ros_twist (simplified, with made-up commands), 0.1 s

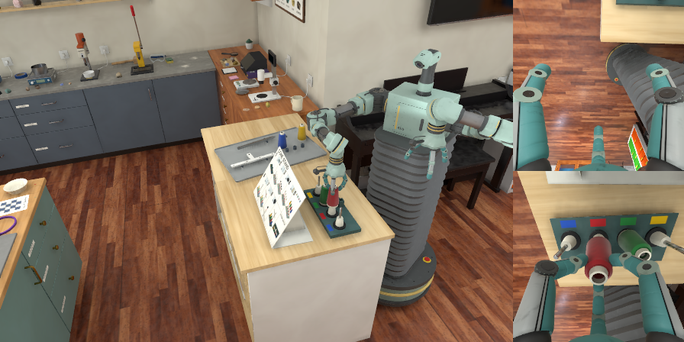R 550 -118 175, 0 0 -100, -90 -44 0, 37, tips 0 -26 146, 23 13 146, -23 13 146. L 404 206 377, 0 0 -100, 0 -100 0, 142, tips 0 82 147, 71 -41 147, -71 -41 147. Base. Camera 1721 605 1232, -57 -59 -57, -70 72 -5

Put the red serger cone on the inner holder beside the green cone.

right_twist: {linear: {x: -0.002, y: 0.000, z: -0.102}, angular: {x: 0.00, y: 0.00, z: 0.00}}
right_gripper: {position: 0.022}
right_thumb: {thumb_x: 0.000, thumb_y: 0.000, thumb_z: 0.000}
right_index: {index_x: 0.000, index_y: 0.000, index_z: 0.000}
right_middle: {middle_x: 0.000, middle_y: 0.000, middle_z: 0.000}
left_twist: {linear: {x: 0.000, y: 0.000, z: 0.000}, angular: {x: 0.00, y: 0.00, z: 0.00}}
left_gripper: {position: 0.142}
left_thumb: {thumb_x: 0.000, thumb_y: 0.000, thumb_z: 0.000}
left_index: {index_x: 0.000, index_y: 0.000, index_z: 0.000}
left_middle: {middle_x: 0.000, middle_y: 0.000, middle_z: 0.000}
cmd_vel: {linear: {x: 0.000, y: 0.000}, angular: {z: 0.00}}
